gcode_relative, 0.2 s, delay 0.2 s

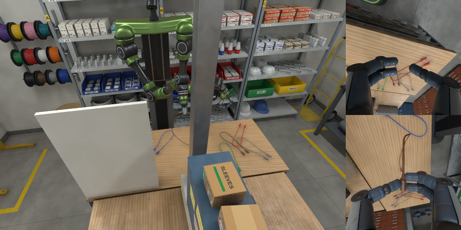R 527 130 323, -6 8 -99, -99 12 7, 5, tips 0 -11 127, 12 10 130, -12 10 130. L 303 519 152, 22 4 -97, -17 99 0, 21, tips 0 20 130, 12 -18 130, -12 -19 130. Base. Camera 1507 -64 1113, -78 9 -63, 14 99 -3

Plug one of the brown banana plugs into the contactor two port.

T1 G91 G1 X7.6 Y-46.1 Z13.9 A0.2 B-4.5 C-5.4 S0.0
T2 G91 G1 X-0.2 Y-0.3 Z0.2
